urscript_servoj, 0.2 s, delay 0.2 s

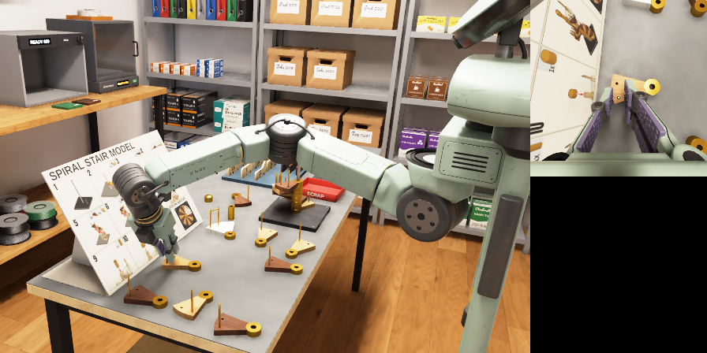R joints 12 104 -105 79 -92 102 143, 789 143 48, 10 -49 -87, -98 -19 0, 18. Torso joints 607. Base. Camera 130 910 604, 44 -83 -34, -88 -48 4
servoj([0.2105, 1.8096, -1.8265, 1.3836, -1.6017, 1.7886, 2.4874])
rq_move(217)
set_torso([0.607])
set_base([0.000, 0.000, 0.0000])

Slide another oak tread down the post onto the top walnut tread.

rq_move(255)
set_base([0.000, 0.000, 0.0001])
